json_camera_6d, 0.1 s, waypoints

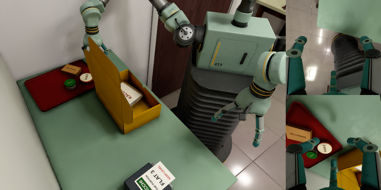R -246 -178 1074, -6 77 63, 85 38 -37, 82, tips 0 -50 147, 42 24 146, -42 24 147. L 324 92 705, -4 68 73, -98 -16 10, 142, tips 0 82 147, 71 -41 147, -71 -41 147. Base. Camera 768, 4 -69 -73
{"right": {"position": [-0.246, -0.178, 1.074], "rotation": [0.524, -0.515, 0.679, 0.849, 0.376, -0.370], "gripper": 0.082, "thumb": [0.000, -0.050, 0.147], "index": [0.042, 0.024, 0.146], "middle": [-0.042, 0.024, 0.147]}, "left": {"position": [0.324, 0.092, 0.705], "rotation": [-0.187, 0.710, -0.679, -0.981, -0.164, 0.099], "gripper": 0.142, "thumb": [0.000, 0.082, 0.147], "index": [0.071, -0.041, 0.147], "middle": [-0.071, -0.041, 0.147]}, "base": [0.000, 0.000, 0.000]}

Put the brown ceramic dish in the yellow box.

{"right": {"position": [-0.287, -0.141, 1.037], "rotation": [0.829, -0.301, 0.472, 0.555, 0.551, -0.623], "gripper": 0.082, "thumb": [0.000, -0.049, 0.147], "index": [0.042, 0.024, 0.146], "middle": [-0.042, 0.025, 0.147]}, "left": {"position": [0.325, 0.093, 0.704], "rotation": [-0.187, 0.709, -0.680, -0.981, -0.165, 0.099], "gripper": 0.142, "thumb": [0.000, 0.082, 0.147], "index": [0.071, -0.041, 0.147], "middle": [-0.071, -0.041, 0.147]}, "base": [0.000, -0.001, 0.000]}
